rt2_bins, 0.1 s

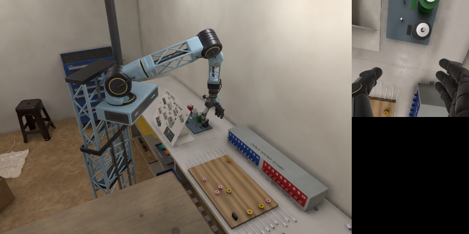R 452 538 162, -1 0 -100, 60 80 0, 123, tips 0 -77 176, 30 72 178, 0 70 178, -30 72 178. Base. Camera 759 -1016 1156, -30 79 -53, 94 34 -2

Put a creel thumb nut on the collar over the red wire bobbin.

0 140 112 131 128 128 135 75 128 130 128 128 125 128 128 125 128 128 126 128 128 128 128
